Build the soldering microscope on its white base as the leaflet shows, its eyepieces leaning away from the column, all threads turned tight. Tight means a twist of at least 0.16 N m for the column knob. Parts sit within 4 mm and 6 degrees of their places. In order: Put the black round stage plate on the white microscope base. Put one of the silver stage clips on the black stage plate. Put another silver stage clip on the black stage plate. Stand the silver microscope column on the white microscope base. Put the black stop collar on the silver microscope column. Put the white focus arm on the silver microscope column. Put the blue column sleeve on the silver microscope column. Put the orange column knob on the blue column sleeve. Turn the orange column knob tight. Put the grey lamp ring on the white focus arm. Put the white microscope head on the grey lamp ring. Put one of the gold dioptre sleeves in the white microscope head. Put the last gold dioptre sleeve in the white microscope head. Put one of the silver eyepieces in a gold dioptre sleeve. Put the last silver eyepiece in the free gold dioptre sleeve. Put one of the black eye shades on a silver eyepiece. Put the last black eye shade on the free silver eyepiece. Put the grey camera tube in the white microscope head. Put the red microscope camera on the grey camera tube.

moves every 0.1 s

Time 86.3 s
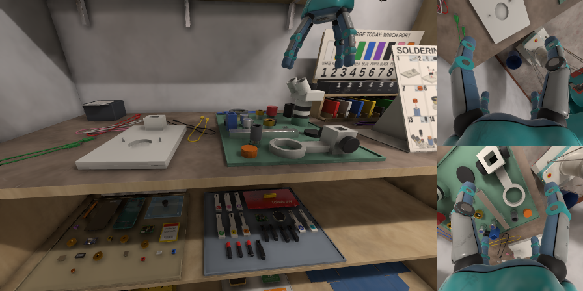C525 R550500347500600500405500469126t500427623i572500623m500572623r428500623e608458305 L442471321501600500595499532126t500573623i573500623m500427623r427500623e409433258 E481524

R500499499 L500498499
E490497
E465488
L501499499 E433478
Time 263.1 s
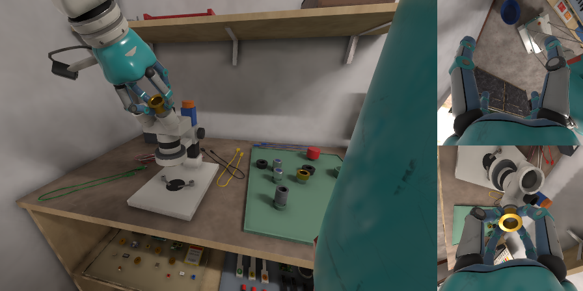C525 R467519334518578559546440565032t500478623i523500623m500524623r477500623e512450341 L393470212504600497536501593126t500573623i573500623m500427623r427500623e392449149 E447524

R501503503
R501503503
R502502502
R502502502
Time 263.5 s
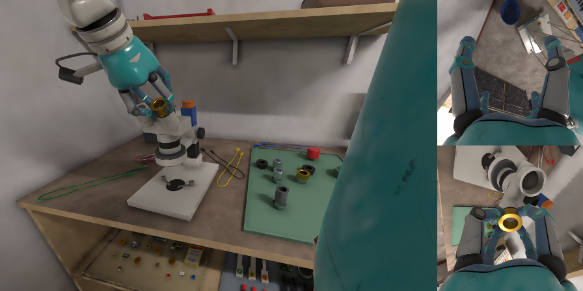C525 R467521335518578559546440565032t500478623i523500623m500524623r477500623e513451342 L393469212504600498536501593126t500573623i573500623m500427623r427500623e392449149 E447524

R502503502
R501502502
hold
hold
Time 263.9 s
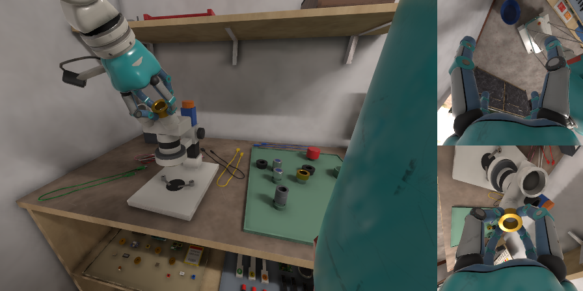C525 R467522336518578559546440565032t500478623i523500623m500524623r477500623e513451342 L393469212504600498536501593126t500573623i573500623m500427623r427500623e392449149 E447524

hold
Rt500507497i490500496m500490496r510500496
Rt500499500i499500500m500499500r501500500
Rt500499500i501500500m500501500r499500500
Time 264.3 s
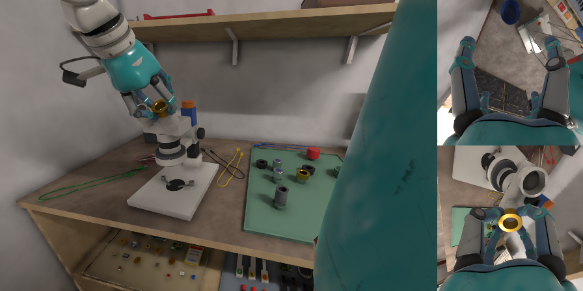C525 R467522336518578559546440565034t500477623i524500623m500524623r477500623e513451342 L393469212504600498536501593126t500573623i573500623m500427623r427500623e392449149 E447524

Rt500498500i503500500m500503500r498500500
Rt500497500i504500500m500504500r497500500
Rt500494500i505500500m500505500r494500500
hold
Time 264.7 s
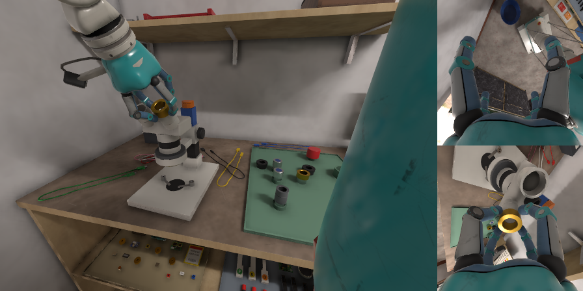C525 R467522336518578559546440565040t500474623i527500623m500527623r474500623e513451342 L393469212504600497536501593126t500573623i573500623m500427623r427500623e392449149 E447524

Rm500502500r497500500
hold
hold
R501493496t500498500i502500500m500502500r498500500
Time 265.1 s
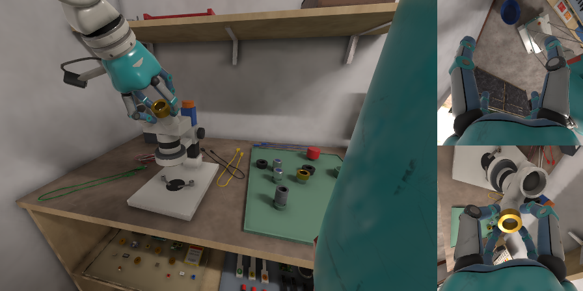C525 R467522336518578559546440565047t500470623i530500623m500530623r470500623e513451342 L393469212504600497536501593126t500573623i573500623m500427623r427500623e392449149 E447524

R500484490
R503476488
R511474492497501501500
R525479500494501502500
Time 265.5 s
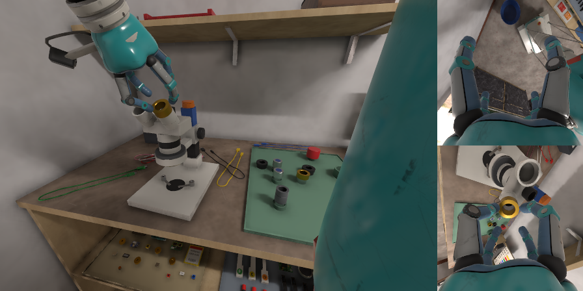C525 R469514333518579558547441566051t500468623i531500623m500532623r468500623e515447341 L393470212504600498536501593126t500573623i573500623m500427623r427500623e392449149 E447524

R540489508491501503500
R551501514490501504500
R557512517491501503500
R558520518491501503500e574511509
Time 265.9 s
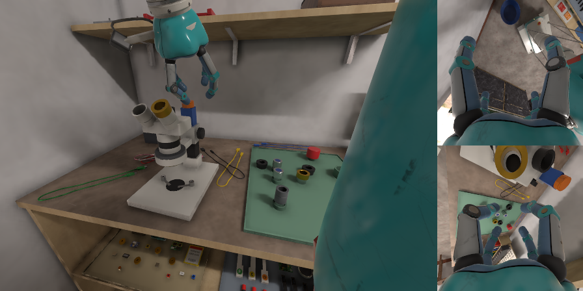C525 R486513337515587548550452572051t500468623i532500623m500532623r468500623e541447348 L393469212504600498536501593126t500573623i573500623m500427623r427500623e392449149 E447524

R557525519491502503500
R557528519490502503500
R556531518489501503500
R553533518490501504500
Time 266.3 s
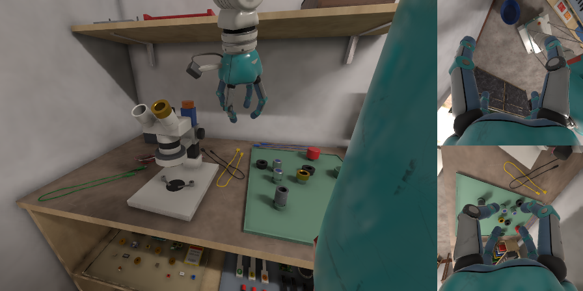C525 R514527345511594533554467577051t500468623i532500623m500532623r468500623e575454346 L393470212504600498536501593126t500573623i573500623m500427623r427500623e392449149 E447524

R552534517491501503500
R551535517492501503500
R550537517492501503500
R549539516492501503500e527503477
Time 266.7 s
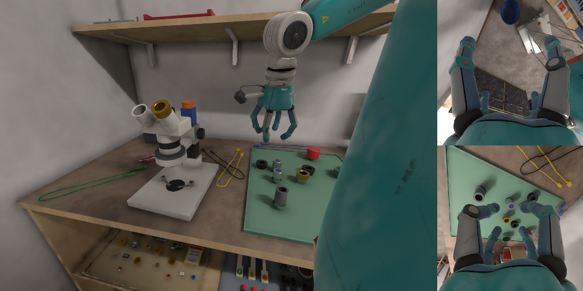C525 R533541352507597521556478580051t500468623i532500623m500532623r468500623e596457334 L393470212504600498536501593126t500573623i573500623m500427623r427500623e392449149 E447524

R549541515492501502500e518503484
R547541515493501502500
R547541515492501503500
R543538514493501503500
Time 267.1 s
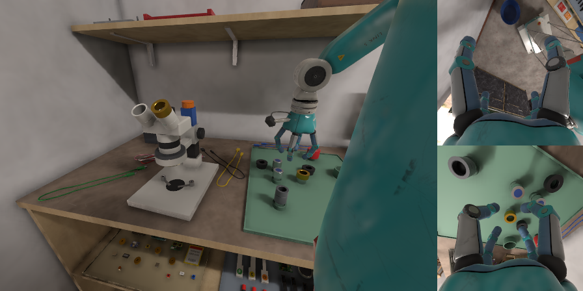C525 R554559358504599509558490581051t500468623i532500623m500532623r468500623e601458329 L393469212504600498536501593126t500573623i573500623m500427623r427500623e392449149 E447524

R537532512494501502500
R526526508496501501500
R514521505498501501500
R506513502499500500500
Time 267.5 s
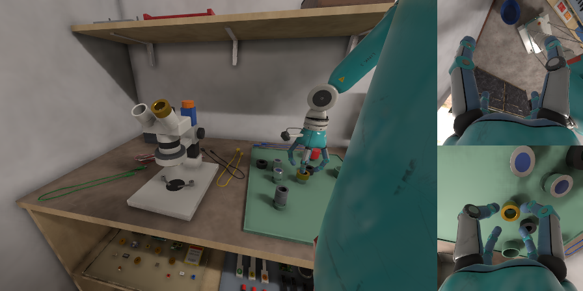C525 R569574363501600501559499580051t500468623i532500623m500532623r468500623e596460334 L393469212504600498536501593126t500573623i573500623m500427623r427500623e392449149 E447524

R502505500
hold
hold
R500505500
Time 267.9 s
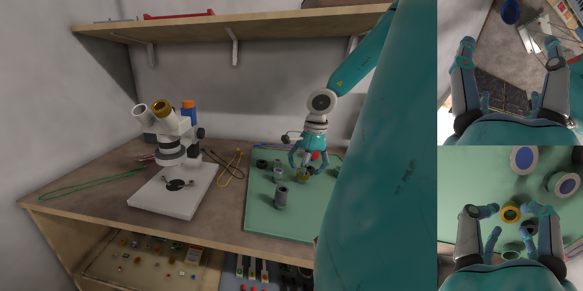C525 R569576363501600501559499581051t500468623i532500623m500532623r468500623e595460335 L393469212504600498536501593126t500573623i573500623m500427623r427500623e392449149 E447524

R500511500
R500512500
R500509500500500501500t500504500i495500500m500496500r505500500
Rt500505500m500495500r506500500
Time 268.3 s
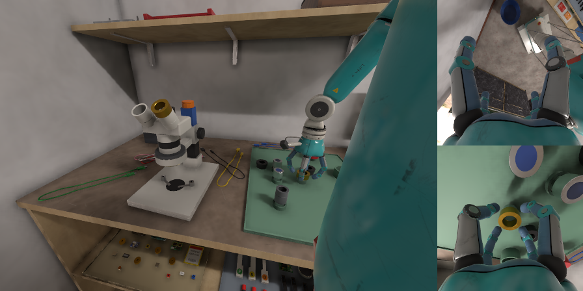C525 R569581363501600500559499581049t500469623i531500623m500531623r469500623e592463339 L393469212504600498536501593126t500573623i573500623m500427623r427500623e392449149 E447524

R501500499t500505500i495500500m500495500r506500500
Rt500505500i494500500m500495500r506500500
Rt500505500i495500500m500495500r506500500
Rt500505500i494500500m500495500r506500500
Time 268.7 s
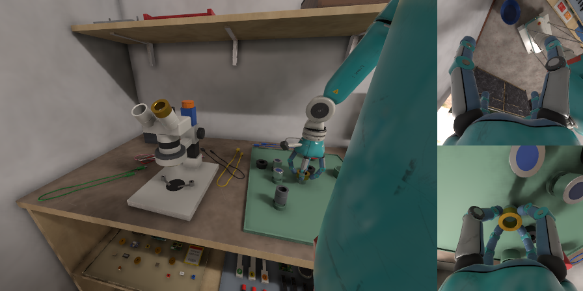C525 R569581363500600501559499581037t500475623i525500624m500526623r475500624e592463339 L393469212504600498536501593126t500573623i573500623m500427623r427500623e392449149 E447524

Rt500501500i498500499m500499500r502500499
Rt500505498i490500496m500492497r510500496
Rt500511495i483500492m500484493r517500492
Rt500514493i479500490m500479490r522500489
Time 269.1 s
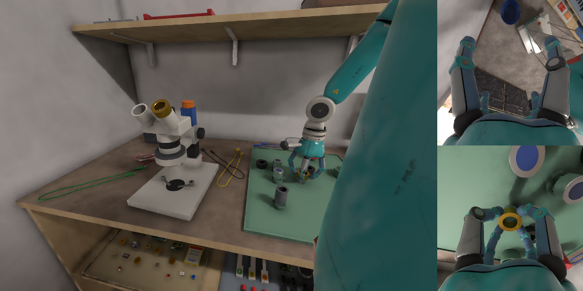C525 R569581363500600501559499581035t500476623i524500623m500524623r476500624e592463339 L393469212504600498536501593126t500573623i573500623m500427623r427500623e392449149 E447524

R500497500m500481491r521500490
R500487500t500513494
R497475499
R489469497502500499500
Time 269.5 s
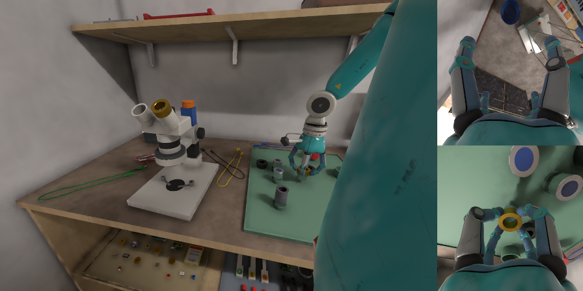C525 R569576363501600501559499581033t500477623i523500623m500524623r477500623e595461335 L393469212504600497536501593126t500573623i573500623m500427623r427500623e392449149 E447524

R478468495503501499500e509489488
R466464494505502499500
R457460492506502498500
R450457493507502498500
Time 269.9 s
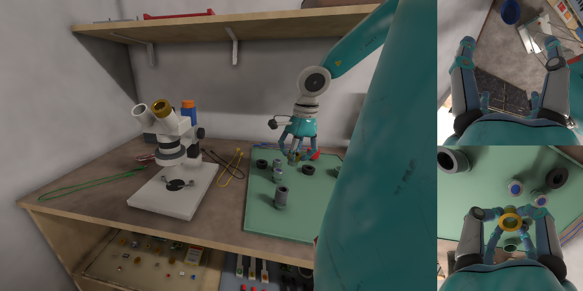C525 R555561361503600508561492579033t500477623i523500623m500523623r477500623e598456331 L393469212504600497536501593126t500573623i573500623m500427623r427500623e392449149 E447524

R450458492507502498500
R450459492507502498500
R449459492507502498500
R448461492507502498500
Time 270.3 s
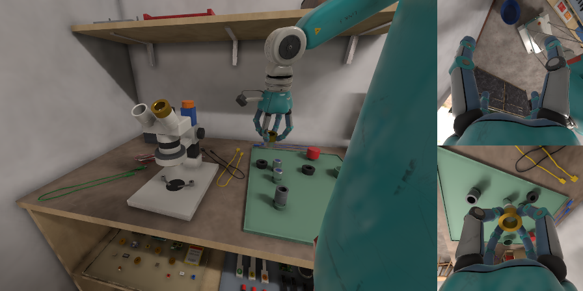C525 R535545358506598517563483576033t500477623i523500623m500523623r477500623e593457336 L393469212504600497536501593126t500573623i573500623m500427623r427500623e392449149 E447524

R448462492508502498500
R447462491508503499500
R447463492508503499500e448495522
R446464492508502498500e441491519
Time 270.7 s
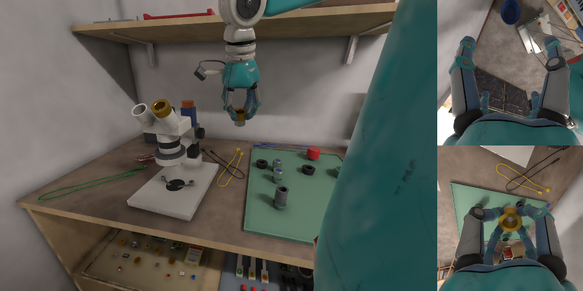C525 R509527354509595530565472570033t500477623i523500623m500523623r477500623e574457347 L393469212504600497536501593126t500573623i573500623m500427623r427500623e392449149 E447524

R445464492508502498500e438491514
R444467490508502499500e436494509
R443471487508502499500e434493503
R442477484509502499500
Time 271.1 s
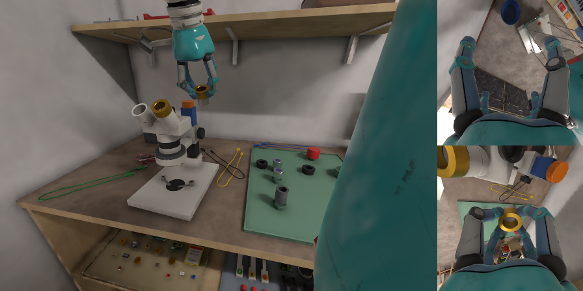C525 R485513351513591540567462564033t500477623i523500623m500523623r477500623e546454351 L393469212504600497536501593126t500573623i573500623m500427623r427500623e392449149 E447524

R441482480510502499500
R444492476510502499500e430491480
R449501474509502499500e434490473
R460507475508502499500e447490472
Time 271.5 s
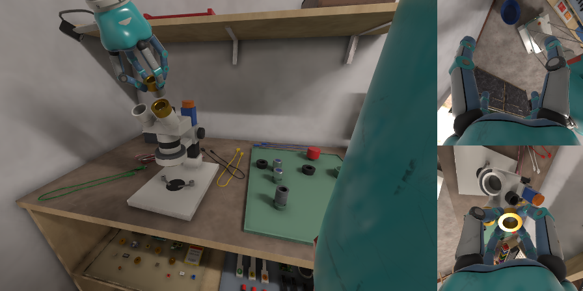C525 R463509343516585551568453557033t500477623i523500623m500523623r477500623e516450343 L393470212504600497536501593126t500573623i573500623m500427623r427500623e392448149 E447524

R471511480506501500500e460496476
R483512489504500501500
R493511497502500500500
R499506500
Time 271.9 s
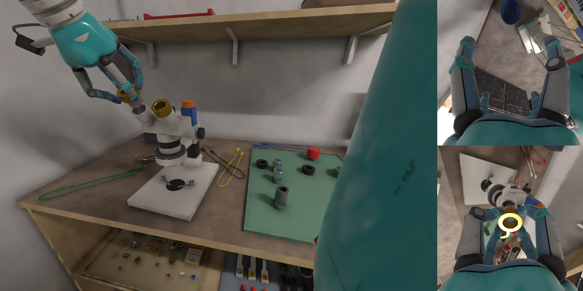C525 R451514336517580557568448552033t500477623i523500623m500523623r477500623e504450336 L393469212504600497536501593126t500573623i573500623m500427623r427500623e392448149 E447524

hold
R501499499500500501500
hold
hold
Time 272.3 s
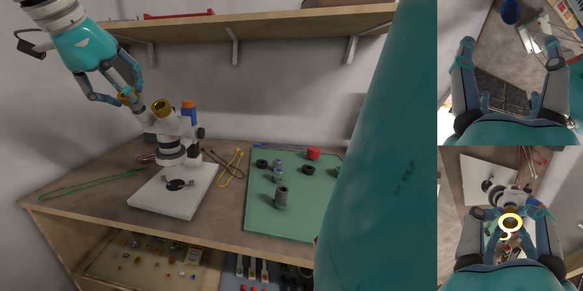C525 R451515336517580557569448551033t500477623i523500623m500523623r477500623e504451337 L393469212504600498536501593126t500573623i573500623m500427623r427500623e392448149 E447524

hold
R501500500
R501502501
R501503502500499501500
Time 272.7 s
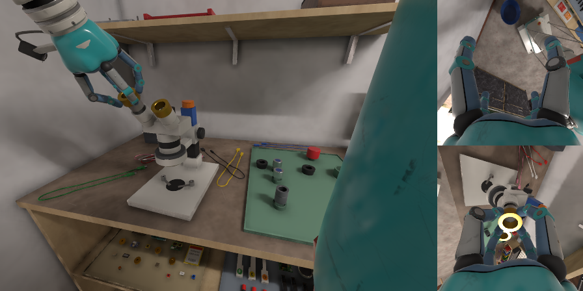C525 R451516337517580557569449552033t500477623i523500623m500523623r477500623e504451337 L393469212504600498536501593126t500573623i573500623m500427623r427500623e392448149 E447524

R501503503
R502503503
R502503502
R502502502
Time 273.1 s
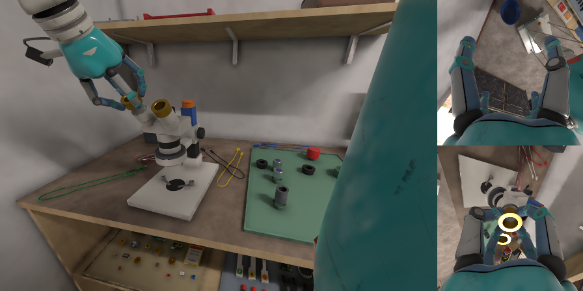C525 R451518338516580558569449552033t500477623i523500623m500523623r477500623e505452338 L393469212504600497536501593126t500573623i573500623m500427623r427500623e392448149 E447524

R502502502
R501503502
R501503502
R501502502
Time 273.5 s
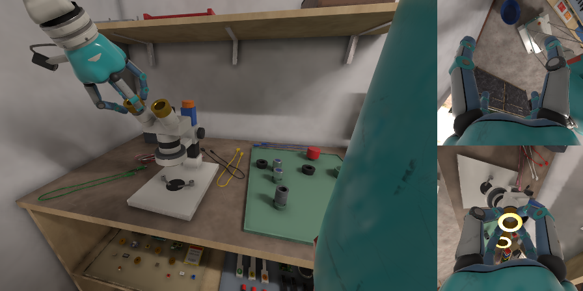C525 R452520339516580557569449552033t500477623i523500623m500523623r477500623e505453338 L393469212504600497536501593126t500573623i573500623m500427623r427500623e392448149 E447524

R502502503
R502503503
R502503502
hold
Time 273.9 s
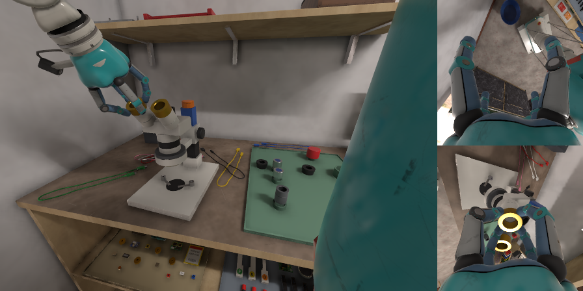C525 R452521341516580558568449552033t500477623i523500623m500523622r477500623e505454339 L393469212504600498536501593126t500573623i573500623m500427623r427500623e392448149 E447524

hold
Rt500507497i490500496m500490496r511500496
Rt500501500i499500500m500499500r501500500
Rt500499500i501500500m500501500r499500500
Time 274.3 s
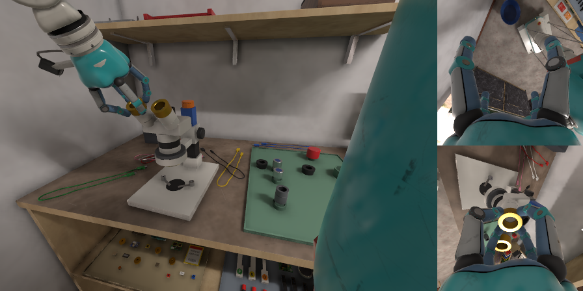C525 R452521341516580558569449552034t500476623i524500623m500524623r476500623e506454339 L393469212504600498536501593126t500573623i573500623m500427623r427500623e392449149 E447524

Rt500497500i502500500m500502500r497500500
Rt500496500i503500500m500503500r497500500
Rt500496500i504500500m500504500r496500500
Rm500503500r496500500
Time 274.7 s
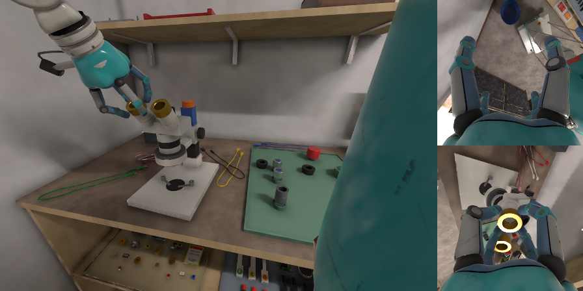C525 R452522341516580557568449552042t500472623i527500623m500527623r473500623e506454339 L393469212504600497536501593126t500573623i573500623m500427623r427500623e392449149 E447524

Ri503500500m500502500
Rt500499500m500502500
Rt500499500
R500494497
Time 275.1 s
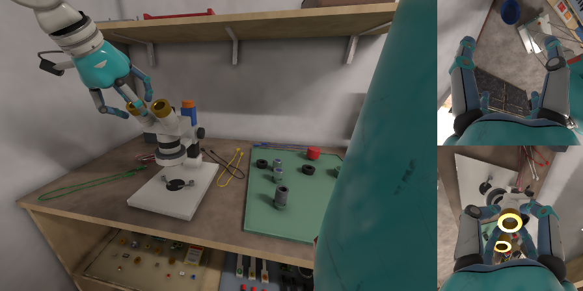C525 R452522341516580557568449552046t500471623i530500623m500530623r470500623e506454339 L393469212504600497536501593126t500573623i573500623m500427623r427500623e392448149 E447524

R499485491
R502476490t500502499i496500499m500497499r504500499
R509471496498501501500t500506498i491500497m500491498r509500497
R520472505495502502500t500501500i497500499m500498500r503500499
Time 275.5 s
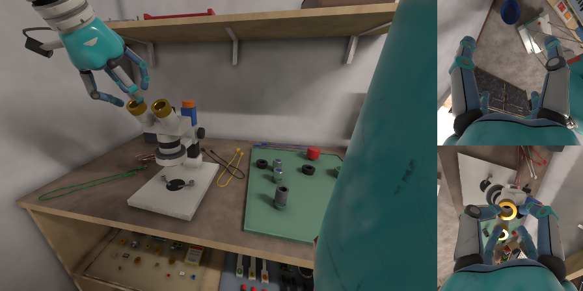C525 R453515338516580557569449552044t500471622i528500623m500529622r472500623e508450339 L393469212504600498536501593126t500573623i573500623m500427623r427500623e392448149 E447524

R533476513493502503500t500504499i494500498m500494498r506500498
R544485517492502504500t500497502i504500502m500504502r496500502
R553496520491503504500t500498501m500504501
R558507521491503503500
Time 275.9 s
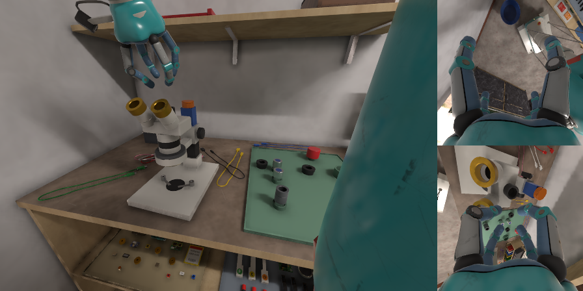C525 R468507344513587548573459555039t500473623i525500622m500526622r475500622e530447346 L393469212504600498536501593126t500573623i573500623m500427623r427500623e392448149 E447524

R559515521492503503500e568506510
R557521520493503503500
R555524519492503503500r499500500
R553527519491503503500
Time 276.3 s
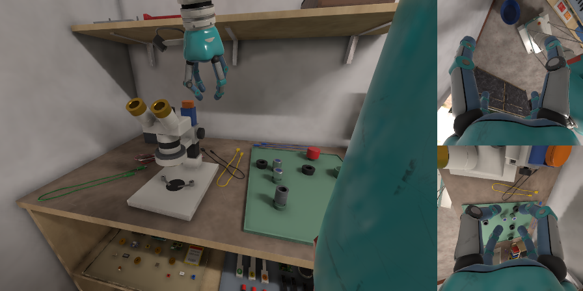C525 R496517353510593535577471556044t500472623i528500623m500529623r472500623e560451349 L393470212504600498536501593126t500573623i573500623m500427623r427500623e392449149 E447524

R551529520491503504500
R550532520491503503500
R548535520492503503500
R546537521493502503500
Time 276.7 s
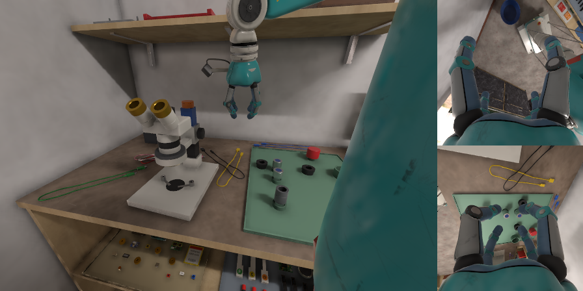C525 R517531362506597522581482556044t500472623i528500623m500529623r471500623e582457343 L393469212504600498536501593126t500573623i573500623m500427623r427500623e392449149 E447524

R544539521493502502500
R543541520493503502500
R541543520493503502500
R539543520494502502500
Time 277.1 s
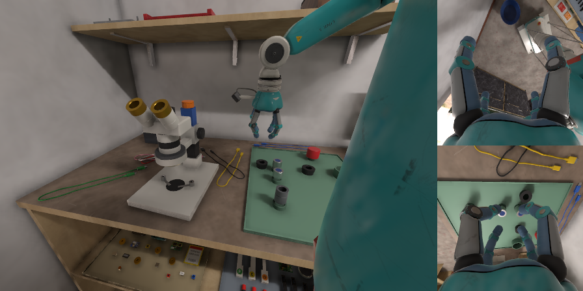C525 R534547370504599512583490554044t500472623i528500623m500529623r471500623e590459339 L393469212504600498536501593126t500573623i573500623m500427623r427500623e392449149 E447524

R537544520494502502500
R534540518494502502500
R529534515495502502500
R520527510497501502500
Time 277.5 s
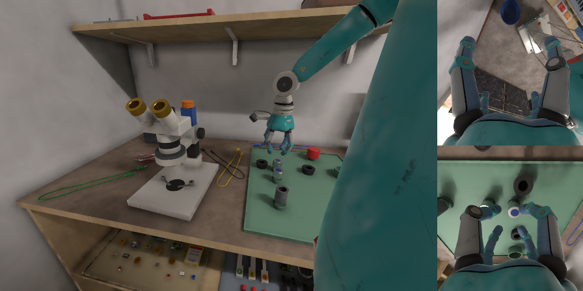C525 R551567378501600502585498552044t500472623i528500623m500529623r471500623e587463342 L393469212504600498536501593126t500573623i573500623m500427623r427500623e392449149 E447524

R511521505498501501500e488508509
R505513502
hold
R501500499
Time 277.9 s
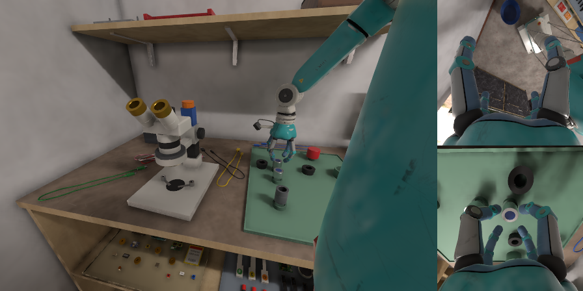C525 R554574380500600500586500552044t500472623i528500623m500529623r471500623e584465344 L393470212504600498536501593126t500573623i573500623m500427623r427500623e392449149 E447524

hold
hold
R500505500
R500511500
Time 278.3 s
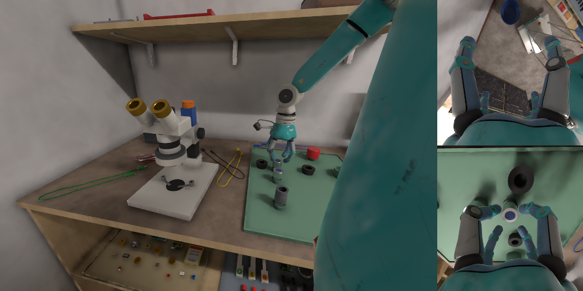C525 R554574380500600500586500552044t500472623i528500623m500529623r471500623e584465345 L393469212504600498536501593126t500573623i573500623m500427623r427500623e392449149 E447524

R500512500
R500510500t500504500i495500500m500497500r505500500
Rt500505500m500496500r506500500
Rt500505500i494500500m500496500
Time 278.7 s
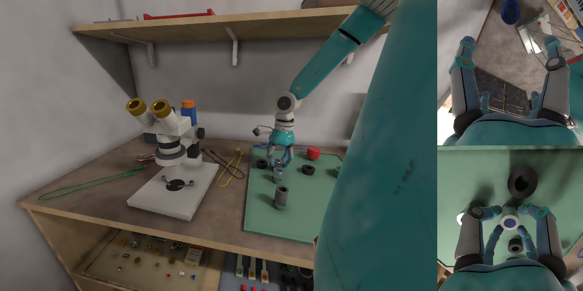C525 R553579380500600500586500552039t500475623i525500623m500527623r474500623e581468346 L393470212504600498536501593126t500573623i573500623m500427623r427500623e392449149 E447524

R501499500501500500500t500505500i494500500m500496500r506500500
Rt500505500i494500500m500496500r506500500
Rt500505500i494500500m500496500r506500500
Rt500499500i499500499m500496500r501500499
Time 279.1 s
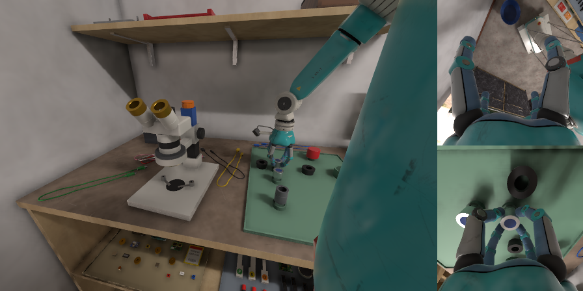C525 R553579380501600501586499552031t500479623i521500624m500523623r479500624e581468346 L393470212504600498536501593126t500573623i573500623m500427623r427500623e392449149 E447524

R500499499m500496500
Rt500499499m500498500
Rt500508497i489500496m500494497r511500496
Rt500513495i482500492m500486493r518500492
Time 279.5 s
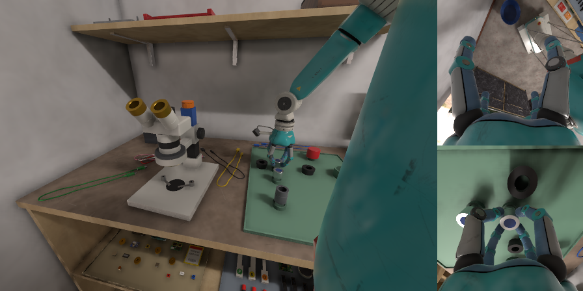C525 R553579380501600501586499552030t500478623i521500623m500521623r478500623e581468346 L393469212504600497536501593126t500573623i573500623m500427623r427500623e392449149 E447524

Rt500516493i477500489m500481490r523500489
R500497500
R500487500
R498476499
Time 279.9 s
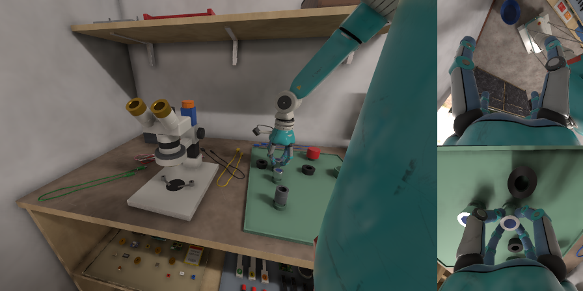C525 R553578380501600501586499552026t500480623i519500623m500520622r480500623e582467345 L393469212504600497536501593126t500573623i573500623m500427623r427500623e392449149 E447524

R490473495502500499500
R480475492503500499500
R466473488505500499500
R456469483506500498500
